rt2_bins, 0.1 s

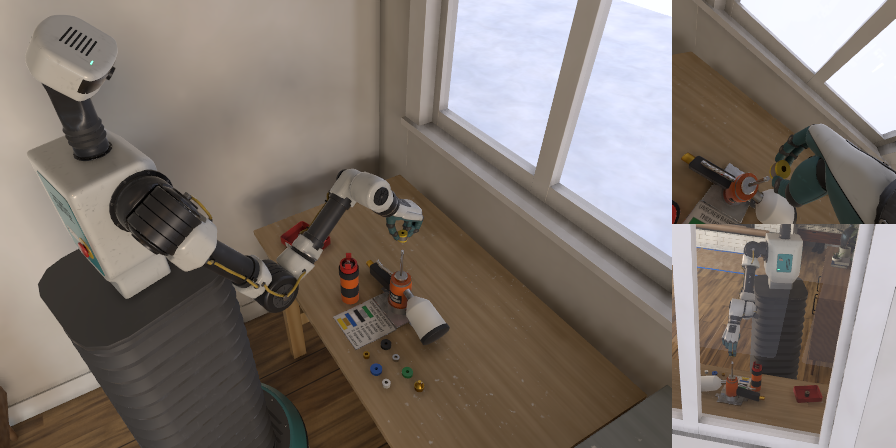R 549 -289 290, 0 0 -100, 97 -25 0, 18, tips 14 31 124, 23 62 125, 6 64 125, -10 43 56, -22 42 51. Base. Camera -238 -909 1213, 50 56 -66, 71 -70 -5

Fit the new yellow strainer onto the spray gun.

0 128 128 128 128 128 128 248 128 128 128 128 128 128 128 128 128 128 128 128 128 128 128 128 128 127
